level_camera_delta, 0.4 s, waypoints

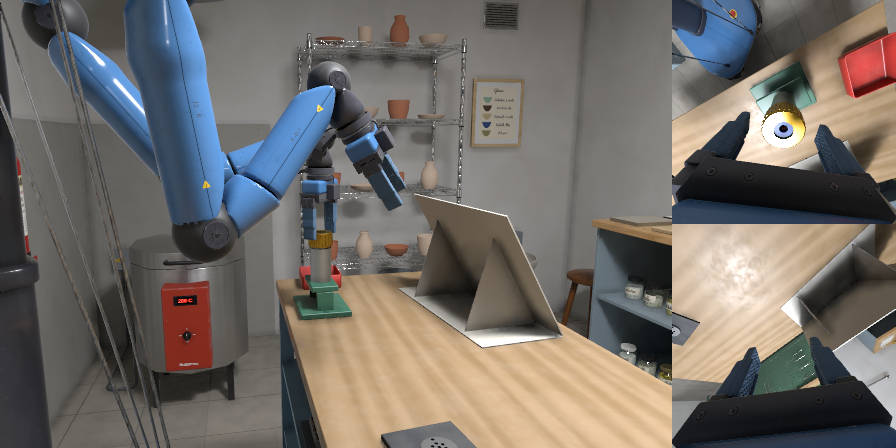R 106 99 912, 52 84 14, 19 -28 94, 70. L -38 219 1192, 0 100 0, 45 0 89, 91. Base. Camera 414, 0 17 99, 100 1 0

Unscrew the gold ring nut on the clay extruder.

R500500500 L499517500500500500490 B500500500
